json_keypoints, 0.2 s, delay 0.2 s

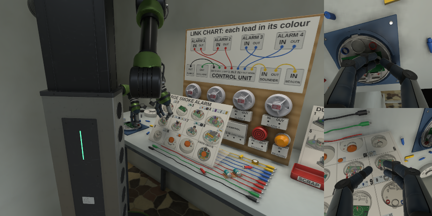R 201 -281 164, 32 -6 -95, 67 72 18, 23, tips 0 -21 145, 12 20 146, -12 20 146. L 391 -77 37, 7 5 -100, -84 -53 -9, 6, tips 0 13 144, 12 -11 146, -12 -11 146. Base. Camera -735 -308 474, 96 4 -27, 5 -100 1
{"right": {"points": [163.0, -274.8, 277.8, 186.9, -297.1, 160.3, 215.7, -265.7, 168.2], "thumb": [0.0, -20.9, 145.2], "index": [11.5, 19.6, 146.4], "middle": [-11.5, 19.6, 146.4]}, "left": {"points": [382.8, -83.6, 156.9, 379.8, -84.4, 36.2, 402.2, -70.4, 38.4], "thumb": [0.0, 12.8, 144.0], "index": [11.5, -10.5, 145.6], "middle": [-11.5, -11.1, 146.0]}, "base": [0.0, 0.0, 0.000]}

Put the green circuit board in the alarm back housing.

{"right": {"points": [162.9, -274.7, 277.8, 186.5, -297.4, 160.3, 215.8, -265.6, 168.3], "thumb": [0.0, -20.7, 145.8], "index": [11.5, 19.9, 146.5], "middle": [-11.5, 19.9, 146.5]}, "left": {"points": [382.8, -83.5, 156.9, 377.2, -85.9, 36.0, 404.7, -68.7, 38.7], "thumb": [0.0, 15.5, 144.1], "index": [11.5, -13.9, 146.0], "middle": [-11.5, -14.5, 146.2]}, "base": [-0.1, -0.1, 0.000]}
